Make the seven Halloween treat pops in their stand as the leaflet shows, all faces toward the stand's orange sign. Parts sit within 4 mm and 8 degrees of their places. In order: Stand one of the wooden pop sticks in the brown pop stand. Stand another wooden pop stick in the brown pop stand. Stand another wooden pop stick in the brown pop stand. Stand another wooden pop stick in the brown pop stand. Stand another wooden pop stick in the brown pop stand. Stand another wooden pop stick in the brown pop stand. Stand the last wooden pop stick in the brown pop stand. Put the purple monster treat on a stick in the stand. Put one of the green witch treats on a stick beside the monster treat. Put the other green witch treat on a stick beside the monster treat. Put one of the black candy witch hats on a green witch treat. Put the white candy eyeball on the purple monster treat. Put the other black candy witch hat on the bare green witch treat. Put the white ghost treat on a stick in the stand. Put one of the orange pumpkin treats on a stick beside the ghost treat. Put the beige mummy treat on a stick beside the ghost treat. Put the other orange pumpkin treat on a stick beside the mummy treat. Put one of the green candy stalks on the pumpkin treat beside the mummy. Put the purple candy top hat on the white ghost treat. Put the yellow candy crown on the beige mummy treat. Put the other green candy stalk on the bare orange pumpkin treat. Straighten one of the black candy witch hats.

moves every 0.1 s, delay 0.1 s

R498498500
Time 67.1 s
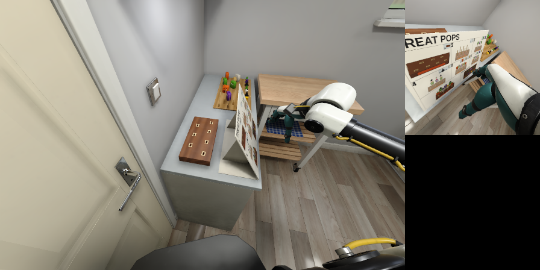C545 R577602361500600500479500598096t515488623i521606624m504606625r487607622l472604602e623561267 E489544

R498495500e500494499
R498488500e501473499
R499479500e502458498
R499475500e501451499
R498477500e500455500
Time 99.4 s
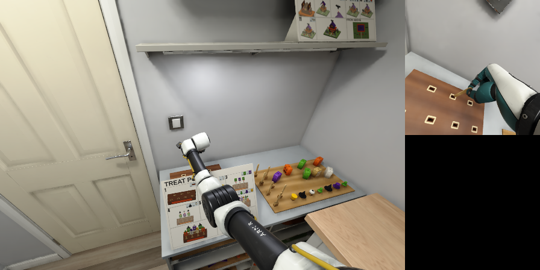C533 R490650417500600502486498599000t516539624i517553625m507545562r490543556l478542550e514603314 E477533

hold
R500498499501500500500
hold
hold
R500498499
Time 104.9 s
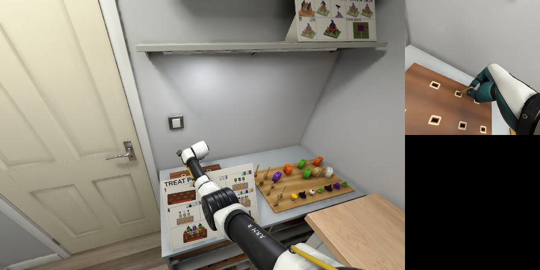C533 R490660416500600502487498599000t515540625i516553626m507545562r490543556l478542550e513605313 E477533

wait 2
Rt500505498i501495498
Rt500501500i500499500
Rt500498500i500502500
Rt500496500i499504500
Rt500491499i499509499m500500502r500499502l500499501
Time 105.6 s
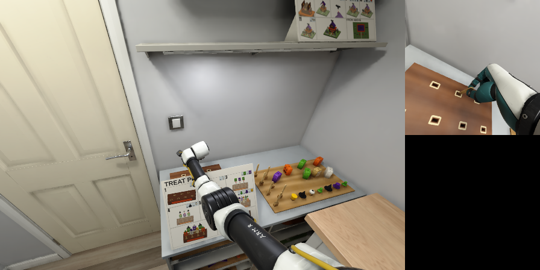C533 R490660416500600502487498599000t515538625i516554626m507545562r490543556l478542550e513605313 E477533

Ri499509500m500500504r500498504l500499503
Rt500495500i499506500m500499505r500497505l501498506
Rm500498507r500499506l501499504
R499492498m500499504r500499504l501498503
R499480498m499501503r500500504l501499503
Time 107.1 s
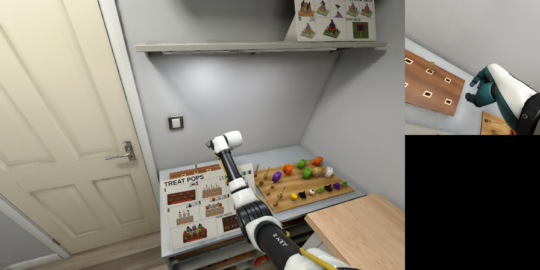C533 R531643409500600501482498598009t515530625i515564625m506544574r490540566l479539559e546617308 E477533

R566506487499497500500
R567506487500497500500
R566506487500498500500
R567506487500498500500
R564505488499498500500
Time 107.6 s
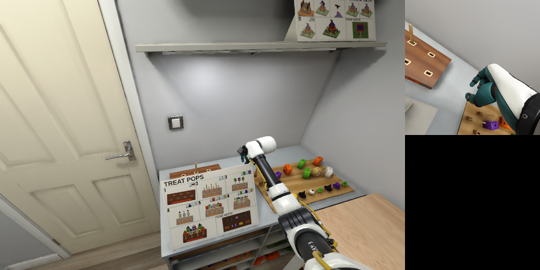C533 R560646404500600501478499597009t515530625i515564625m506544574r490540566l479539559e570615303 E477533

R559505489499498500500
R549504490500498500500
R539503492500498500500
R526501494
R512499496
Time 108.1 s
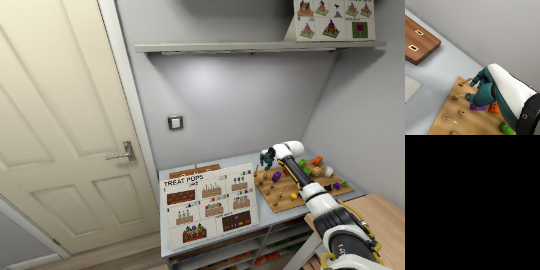C533 R586649401500600500474500597009t515530625i515564625m506544574r490540566l479539559e589605297 E477533

hold
R499498499
hold
hold
hold
hold
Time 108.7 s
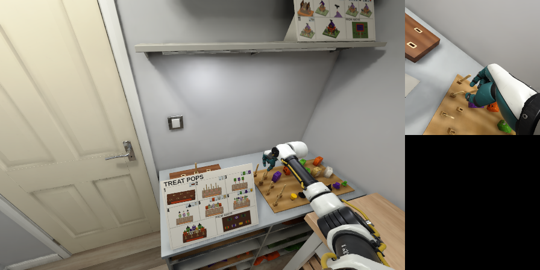C533 R588650400500600500474500597009t515530625i515564625m506544574r490540566l479539559e591603297 E477533

R499510498
R498522497
R498527497
R498522498
R499513499
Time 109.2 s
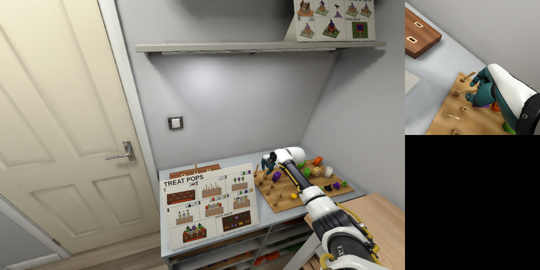C533 R588658400500600500474500597009t515530625i515564625m506544574r490540566l479539559e589606297 E477533

hold
hold
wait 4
Rt500506500i501495500
hold
Rt500506500i501494500
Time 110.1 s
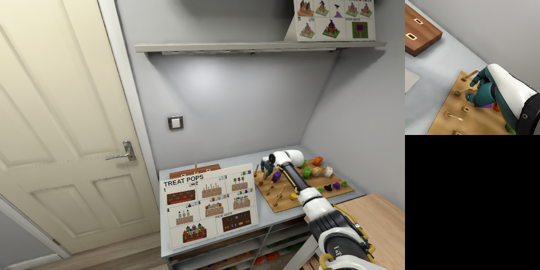C533 R587661400500600500474500597007t515531625i515563626m506544574r490540566l479539559e587607297 E477533

Rt500506500i500495500
Rt500505500i500495500
Rt500506500i501494500
Rt500503499i501497499
Rt500507497i501493497m500500499r500500499l500500499
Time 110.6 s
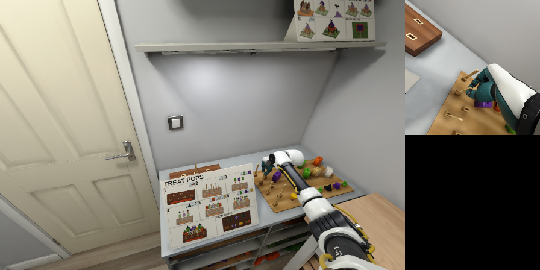C533 R587661400500600500474500597000t515539625i516555626m506544574r490540566l479539559e587607297 E477533

Rt501510496i501491496m500500497r500500497l501500497
Rt501512496i501494497
Rt501511496i501496497m500500497r500500497l501501497
R499496499m500500497r500500497l500500497
R499486499t501511497i501494497m500500497r500500497l500500498
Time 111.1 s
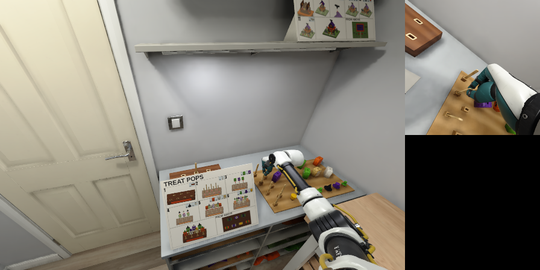C533 R587661400500600500474500597000t515540624i516554626m506544571r490540562l479539556e587607297 E477533

R498474499t501508498i501492497m500500497r500500497l500500498
R493463501
R483460503i502490497m500500497r500501497l500501498
R466470510
R450485515m500500497
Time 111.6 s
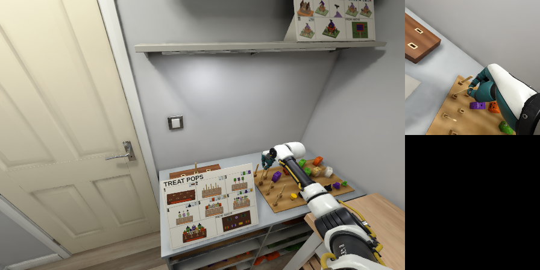C533 R585649401500600500474500597000t515541624i516555626m506544567r490540559l479540553e590604297 E477533

R440496519t502508497m500500497r499501499l500501499
R437497520
R437497520
R439497519m500501499r500501499l500501499
R440497518
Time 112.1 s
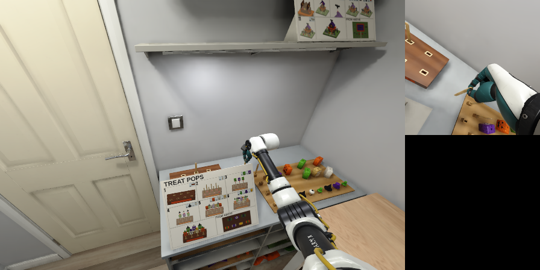C533 R558645409499600500474500597000t515541624i517554626m506544563r490541557l478541551e567611308 E477533

R440496518
R439496518501499499500
R440496518
R445496516
R452496514
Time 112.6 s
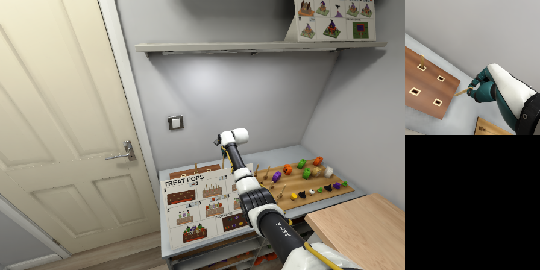C533 R528645419500600500473500596000t515541624i517554626m506545562r490542556l478542551e540607317 E477533

R462497510
R472497507
R485497504
R494497500
hold
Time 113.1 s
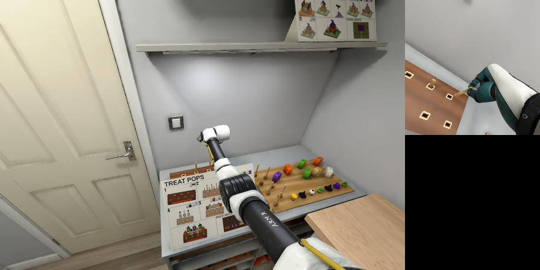C533 R511644424500600500473500596000t515541624i517554626m506545562r490542556l478542551e526598322 E477533

hold
hold
hold
hold
R497504495500504500500
R495510493500509500500
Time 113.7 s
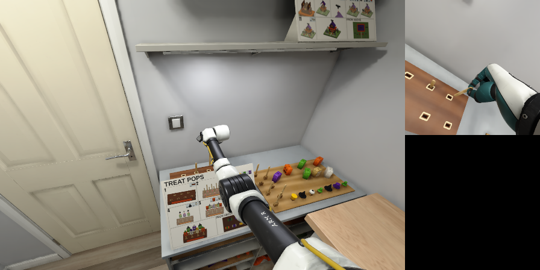C533 R511644424500600500474500596000t515541624i517554626m506545562r490542556l478542551e526598321 E477533

R495516492500509500500
R497516494501506500500
R499510496t503508498r500501500
hold
R499498499500500500500
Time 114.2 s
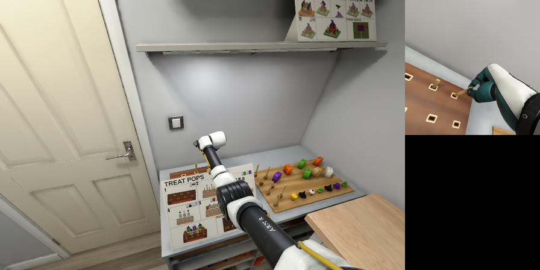C533 R510651422500600501484500599000t516541624i517554626m506545562r490543556l478542551e524602318 E477533

hold
hold
hold
R500500498
R500502498
R501504497
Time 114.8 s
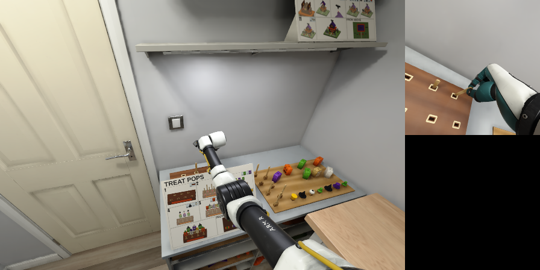C533 R510651422500600500484500599000t516541625i517554626m506545562r490543556l478542551e524602319 E477533

R500504498
R500504498
R499503498
R500504498
R500504498
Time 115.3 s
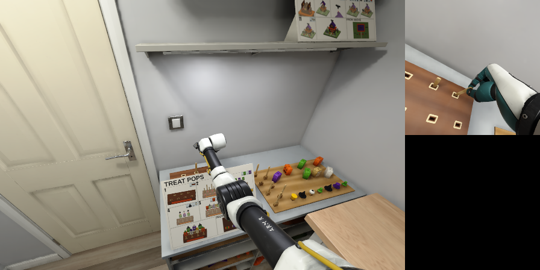C533 R510654422500600500484500599000t516541625i517554626m506545562r490543556l478542551e524602318 E477533

R500504498
R499504498
R499504498
R499504498
R500504497
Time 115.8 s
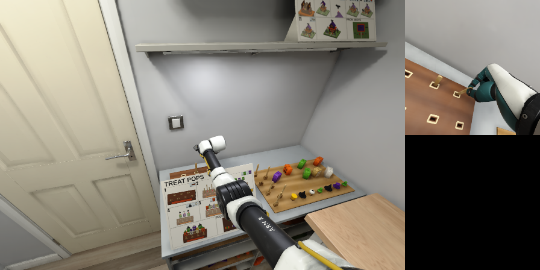C533 R510658422500600500484500599000t516541625i517554626m506545562r490543556l478542551e524602319 E477533

R500505497
R500503498
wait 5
Rt501504499i500496499
Rt500501500i500499500
Rt500498500i500502500
Rt500496500i500504500
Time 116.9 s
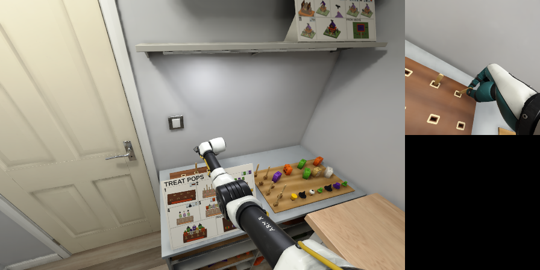C533 R510659422500600500484500599000t516540625i517555626m506545562r490543556l478542551e524602319 E477533

Rt500490499i499510499m500500502r500499502l500499501
Ri499508499m500499507r500497503l501497503
Rt500494500m500499505r500498506l500499504
Ri499501500m500499507r500499504l500499503
R500492497m500500505l501499506
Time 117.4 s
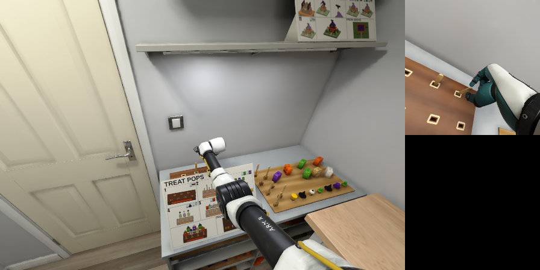C533 R510659422500600500484500599009t515530624i516564625m506544568r490540559l478540553e524602319 E477533

R500481498t500501500m500500505r500500502
R505469498r500500502
R514460497500499500500r500500502
R530466494500497500500r500500502
R547481493500495500500r500500502
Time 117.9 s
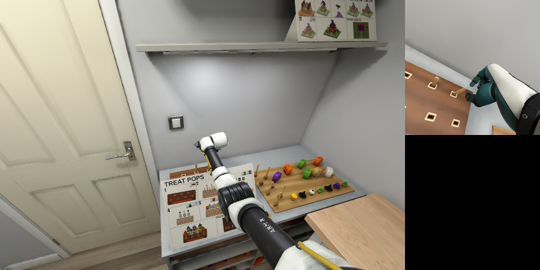C533 R512650421500600501483499599008t516530625i515564625m507544574r490540564l479539559e526604318 E477533

R559496492499494500500m500500501r500500502
R562502491499494500500
R563504491500494500500
R562505491500495500500
R559504491500495500500
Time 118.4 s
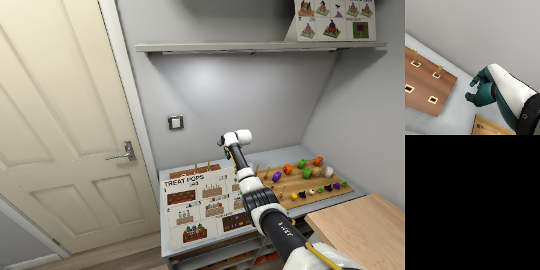C533 R539647418500600500474500597008t516530625i515564625m507543574r490540566l479539559e547608316 E477533

R553503492500495500500
R544502493500496500500
R534502494500497500500
R522501496500498500500
R511499497
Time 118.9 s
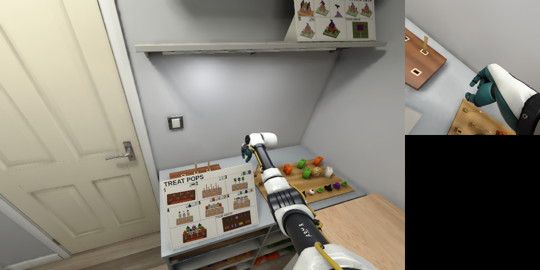C533 R563649416500600500467500594008t516530625i515564625m507544574r490540566l479539559e563605314 E477533

hold
hold
hold
B501499499
B505496490
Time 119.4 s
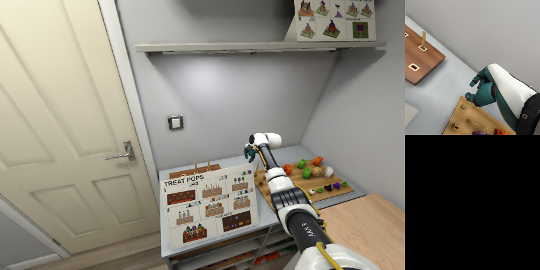C533 R566650416500600500466500594008t516530625i515564625m507544574r490540566l479539559e565604314 E477533

B511490476
B515486469
B512488474
hold
hold
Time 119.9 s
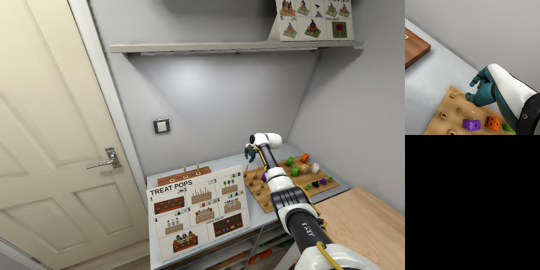C533 R567651415500600499467501594008t516530625i515564625m507544574r490540566l479539559e564604313 E477533

hold
hold
hold
hold
hold
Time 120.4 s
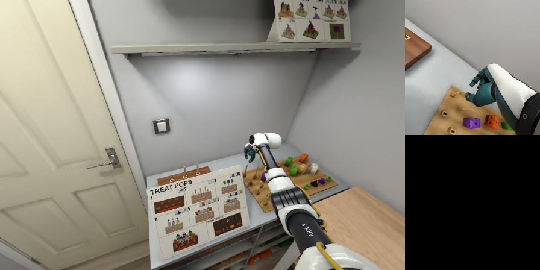C533 R567649416500600500466500594008t516530625i515564625m507544574r490540566l479539559e565605315 E477533

hold
hold
hold
hold
hold
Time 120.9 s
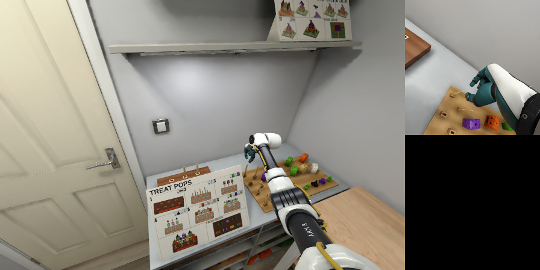C533 R566650416500600500466500594008t516530625i515564625m507544574r490540566l479539559e565605314 E477533

hold
hold
hold
hold
R499510497
R499521497
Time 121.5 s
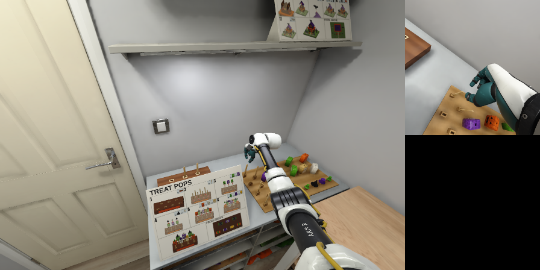C533 R566650416500600500466500594008t516530625i515564625m507544574r490540566l479539559e565604314 E477533

R498527497
R499521498
R499512498
hold
hold
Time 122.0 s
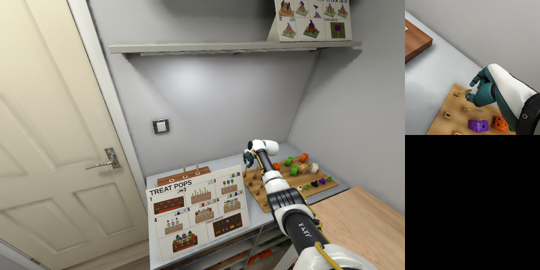C533 R566660415500600500466500594008t516530625i515564625m507544574r490540566l479539559e562605314 E477533

hold
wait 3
Rt499506500i500496500
hold
Rt500506500i501496500
Rt500505500i500495500
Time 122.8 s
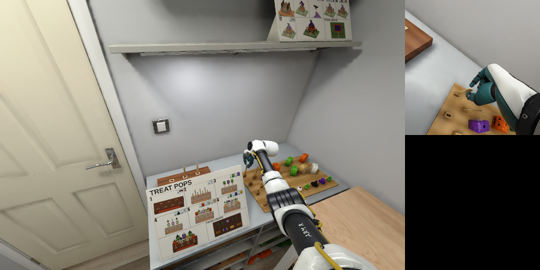C533 R566660415500600500466500594003t515535625i515561625m507544574r490540566l479539559e562606314 E477533

Rt500505500i500496500
Rt500505500i500495500
Rt500504500i501495500
Rt500503499i500498499
Rt501507498i501495498m500500499r500500499l500500499
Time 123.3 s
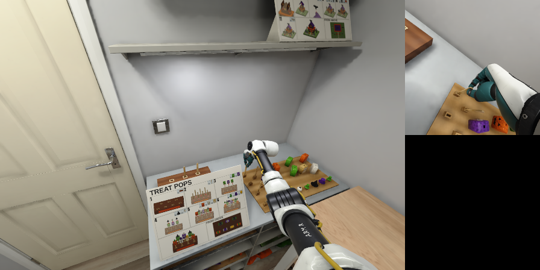C533 R566660415500600500466500594000t515540625i516556626m507544574r490540566l479539559e562606314 E477533

Rt501510496i501492496m500500497r500500497l500500497
Rl501500497
Ri502491497m500500497r500500497
Rm500500497r500500497l501501497
Rm500500497
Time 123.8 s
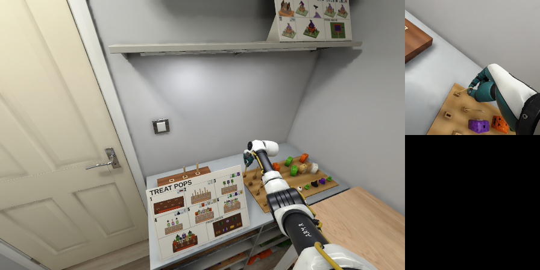C533 R566660415500600500466500594000t515542624i516555625m507544571r490540563l479539557e562606314 E477533

Rm500500497r500500497l500500498
R500496498m500500497r500500497l500500498
R500485498
R499471498m500500497r500501498l500501498
R494457497
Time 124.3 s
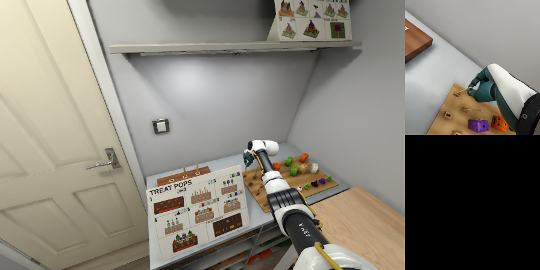C533 R566659415500600500467500594000t515542624i517555625m507544567r491540559l479540553e563606314 E477533

R485451496
R466461493m500501498r499501499l500501499
R447478490
R435492489
R432497489r500501499l500501500
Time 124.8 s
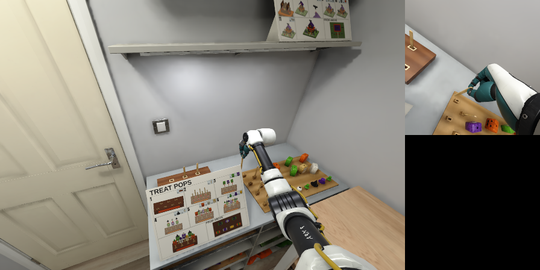C533 R554642413500600500467500594000t515542624i517555625m507545563r490542557l479541551e562608312 E477533

R433500489
R432500489
R433500490
R432499491
R432500492500499500500
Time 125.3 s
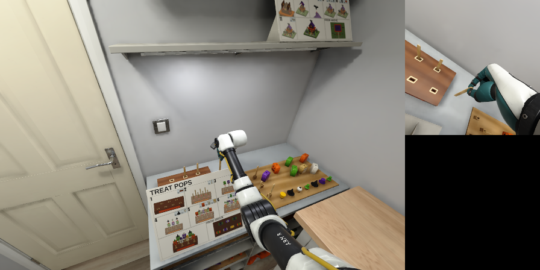C533 R522642408500600500467500594000t515542624i517555625m507545563r490542556l478542551e541616310 E477533

R432500493
R432500494
R432500495t502509497r500501499
R432500495
R433500496
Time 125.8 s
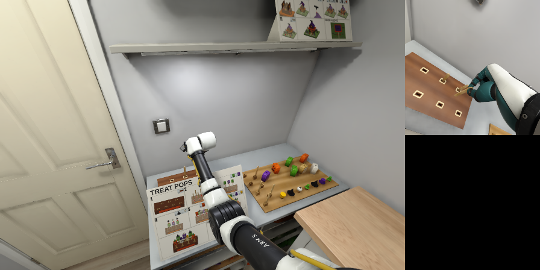C533 R489643405500600500466500594000t515542624i517555625m507545563r490543556l478542551e516613308 E477533

R437500496
R444499496
R456499496
R467499497
R482499498
